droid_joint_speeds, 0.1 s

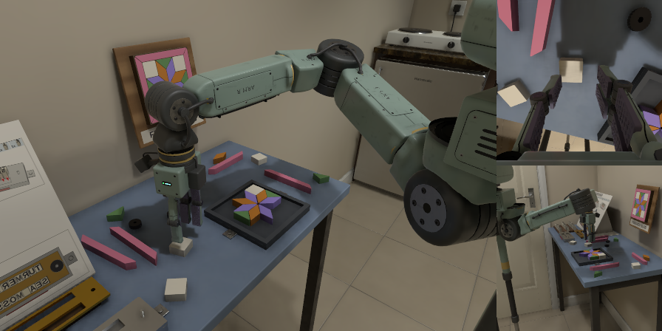R joints 20 109 -88 113 -72 85 56, 577 276 56, -1 -1 -100, 59 -80 0, 47. Torso joints 549. Base. Camera 72 487 486, 71 -51 -48, -58 -82 2

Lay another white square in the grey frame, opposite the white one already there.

[-0.05, 0.00, -0.03, -0.03, 0.00, -0.02, 0.10, 0.61, 0.000, 0.000, 0.000, 0.00]
